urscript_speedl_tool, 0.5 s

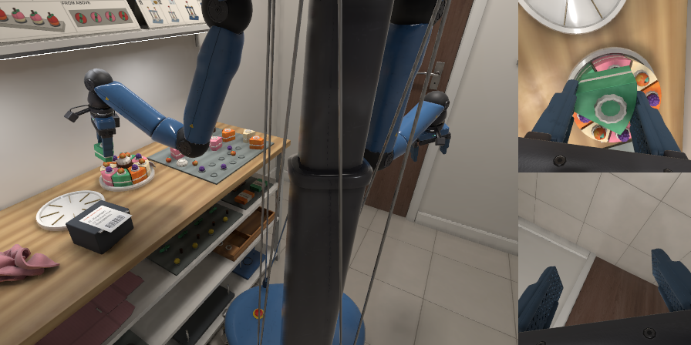R 629 508 1006, 28 93 23, -96 29 -2, 94. L -507 438 905, -19 98 7, -58 -17 79, 54. Base. Camera 603, 0 51 86, 100 0 0

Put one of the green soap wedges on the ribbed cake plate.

speedl(in_tool([0.000, 0.000, 0.000, 0.00, 0.00, 0.00]), a=5) # right
rq_move(0) # right
speedl(in_tool([0.190, -0.019, 0.112, 0.20, -0.21, 0.76]), a=5) # left
rq_move(135) # left
set_base([0.000, 0.000, 0.000])
